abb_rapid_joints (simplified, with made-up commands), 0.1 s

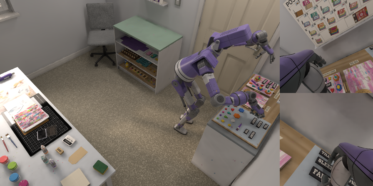R joints 82 41 -65 98 25 -73 67, 607 -185 68, 8 -1 -100, 97 -21 8, 20, tips 17 22 107, 17 71 108, 6 44 74, -10 40 66. L joints 117 44 -46 118 71 -114 60, 477 162 399, 0 0 -100, -100 0 0, 96, tips 15 12 123, 21 -106 124, 4 -106 125, -13 -107 122. Torso joints 397. Base. Camera 321 -1618 1440, -37 59 -72, 84 54 1
T_ROB_R: MoveAbsJ [81.6,41.1,-64.8,97.6,25.4,-73.5,66.7], v10, fine, tool0;
T_ROB_R: g_MoveTo 19.9;
T_ROB_R: Set_thumb [16.8,22.4,106.7];
T_ROB_R: Set_index [16.9,71.0,107.6];
T_ROB_R: Set_middle [6.1,43.6,74.3];
T_ROB_R: Set_ring [-10.2,40.0,65.9];
T_ROB_L: MoveAbsJ [117.1,43.7,-46.3,118.4,71.2,-114.4,59.9], v10, fine, tool0;
T_ROB_L: g_MoveTo 96.0;
T_ROB_L: Set_thumb [15.1,12.0,123.1];
T_ROB_L: Set_index [21.1,-105.7,124.2];
T_ROB_L: Set_middle [4.0,-106.2,125.3];
T_ROB_L: Set_ring [-12.5,-106.9,121.5];
Set_torso [396.6];
Set_base [0.0,0.0,0.0];

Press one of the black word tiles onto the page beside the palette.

T_ROB_R: MoveAbsJ [79.4,41.8,-64.9,94.6,23.1,-68.7,66.4], v300, fine, tool0;
T_ROB_R: g_MoveTo 19.6;
T_ROB_R: Set_thumb [17.2,22.5,107.0];
T_ROB_R: Set_index [16.9,71.5,107.9];
T_ROB_R: Set_middle [6.2,43.7,74.7];
T_ROB_R: Set_ring [-10.4,40.0,66.2];
Set_base [0.1,0.1,0.0];
